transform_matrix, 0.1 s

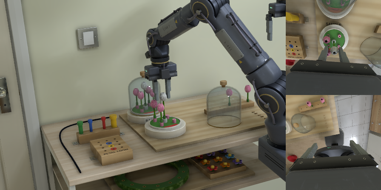R 378 -7 342, 0 0 -100, 0 -100 0, 110. L 446 455 154, 0 -1 -100, 11 -99 1, 36. Base. Camera -1097 894 673, 93 -22 -30, -25 -97 -7
right matrix: 1.000 -0.001 -0.001 0.378 -0.001 -1.000 -0.002 -0.007 -0.001 0.002 -1.000 0.342; gripper: 0.110
left matrix: 0.994 0.110 0.005 0.446 0.110 -0.994 -0.006 0.455 0.004 0.007 -1.000 0.154; gripper: 0.036
base: 0.000 0.000 0.000

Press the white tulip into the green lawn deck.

right matrix: 1.000 -0.001 -0.001 0.377 -0.001 -1.000 -0.002 -0.007 -0.001 0.002 -1.000 0.342
left matrix: 0.994 0.110 0.006 0.446 0.110 -0.994 -0.006 0.454 0.005 0.006 -1.000 0.156; gripper: 0.041
